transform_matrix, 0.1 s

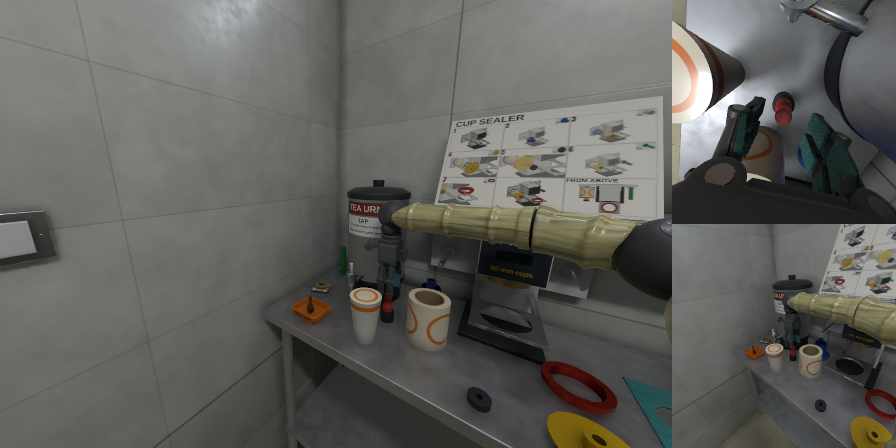R 827 -49 125, 0 0 -100, 92 -40 0, 58. Base. Camera 142 14 477, 96 16 -22, 16 -99 0
matrix: 0.403 0.915 -0.001 0.827 0.915 -0.403 -0.004 -0.049 -0.004 0.001 -1.000 0.125; gripper: 0.058
base: 0.000 0.000 0.000

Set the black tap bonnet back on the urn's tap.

matrix: 0.403 0.915 -0.002 0.827 0.915 -0.403 -0.004 -0.049 -0.005 0.000 -1.000 0.095
